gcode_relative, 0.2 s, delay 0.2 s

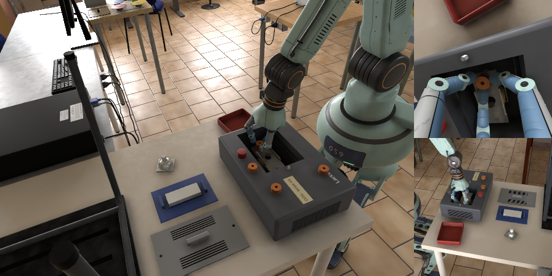R 307 -150 78, 8 -19 -98, -39 90 -20, 26, tips 0 -22 147, 17 11 146, -18 11 147. Base. Camera 825 254 664, -46 -60 -65, -74 67 -9

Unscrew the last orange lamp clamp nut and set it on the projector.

G91 G1 X0.0 Y-0.1 Z0.3 A0.0 B0.0 C-25.3 S29.7
M100 (middle) -1.1 0.3 0.0
